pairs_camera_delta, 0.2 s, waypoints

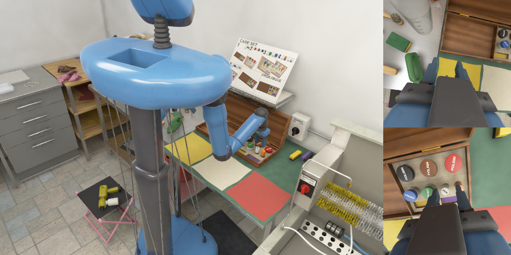R 412 93 1647, 14 74 65, 67 41 -62, 42. L -4 -117 1754, 42 48 77, 67 41 -62, 44. Base. Camera 1949, 0 -83 -56

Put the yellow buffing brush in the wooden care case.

R: position x=+33 y=+7 z=-7 rotation rx=-0.5 ry=+0.2 rz=+0.7 grip=+3 | L: position x=+0 y=+0 z=+0 | base forward=+0 left=+0 turn_left=+0.0
